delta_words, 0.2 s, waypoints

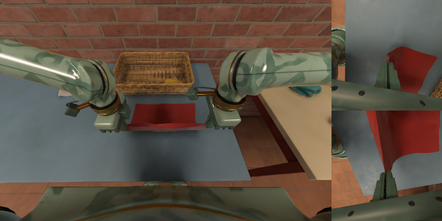R 151 342 175, 1 100 -1, -2 1 100, 2. L -151 359 173, 0 100 -1, 0 1 100, 2. Base. Head 0 56. Camera 497, 0 83 56, 100 0 0

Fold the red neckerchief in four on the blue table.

R down 5 near 8 tipaway 0 close 2 L down 6 near 8 tipaway 0 close 1 B500500500
